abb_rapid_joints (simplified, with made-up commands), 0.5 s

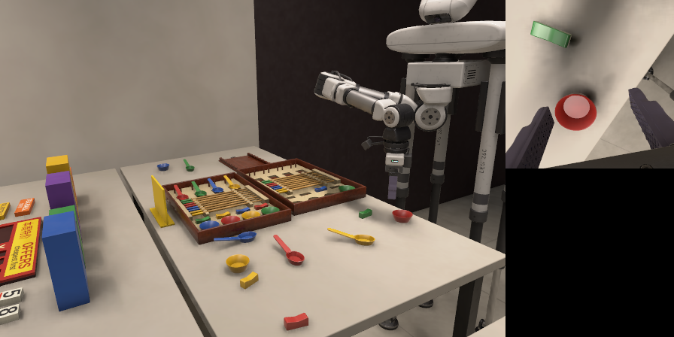R joints 52 107 -88 136 -77 79 139, 558 95 83, 0 -1 -100, -83 -56 1, 76. Torso joints 582. Base. Camera 1484 722 492, -53 -79 -30, -82 57 -4
MoveAbsJ [52.4,106.8,-88.4,135.8,-76.8,79.4,138.6], v10, fine, tool0;
g_MoveTo 75.8;
Set_torso [581.6];
Set_base [0.0,0.0,0.0];

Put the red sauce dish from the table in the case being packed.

MoveAbsJ [44.3,106.5,-91.6,133.1,-78.7,77.7,143.5], v100, fine, tool0;
